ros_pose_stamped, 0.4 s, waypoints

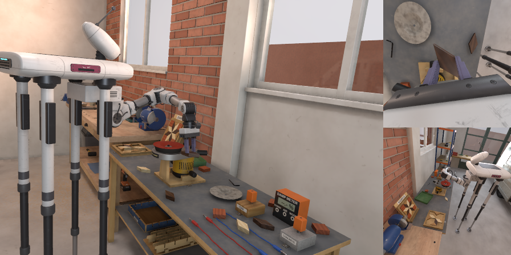R 490 -383 233, -2 -20 -98, -100 1 2, 39. Base. Camera -621 -1395 646, 72 66 -19, 68 -72 9
pose: {position: {x: 0.4901, y: -0.3832, z: 0.2327}, orientation: {x: 0.701, y: -0.706, z: 0.065, w: 0.077}}
gripper: {position: 0.0391}
base: {forward: 0.0000, left: 0.0000, turn_left: 0.000}

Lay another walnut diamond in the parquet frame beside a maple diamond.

pose: {position: {x: 0.5418, y: -0.3131, z: 0.3013}, orientation: {x: 0.790, y: -0.605, z: 0.076, w: 0.066}}
gripper: {position: 0.0281}
